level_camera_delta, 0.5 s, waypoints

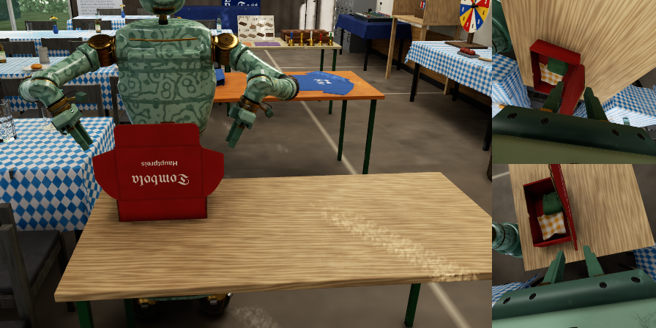R -496 515 1330, 47 88 3, 8 -1 -100, 35. L -47 530 1397, -43 90 -8, 19 1 -98, 40. Base. Camera 1582, 0 40 92, 100 0 0

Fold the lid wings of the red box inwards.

R500499500 L486484471498512504500 B500501500
